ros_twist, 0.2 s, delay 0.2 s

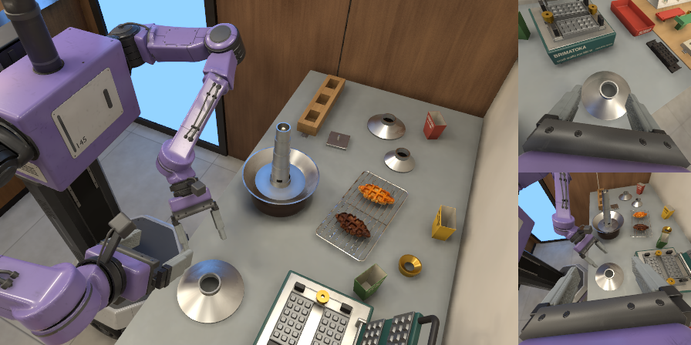R 523 -273 371, 2 79 -61, 100 1 4, 94. L 494 -115 140, 56 -46 -69, -63 -77 0, 80. Base. Camera 815 -514 956, -27 60 -75, 91 41 0

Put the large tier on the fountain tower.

right_twist: {linear: {x: 0.000, y: 0.000, z: 0.000}, angular: {x: 0.00, y: 0.00, z: 0.00}}
right_gripper: {position: 0.094}
left_twist: {linear: {x: 0.012, y: -0.020, z: -0.037}, angular: {x: 0.00, y: 0.00, z: 0.00}}
left_gripper: {position: 0.080}
cmd_vel: {linear: {x: 0.000, y: 0.000}, angular: {z: 0.00}}
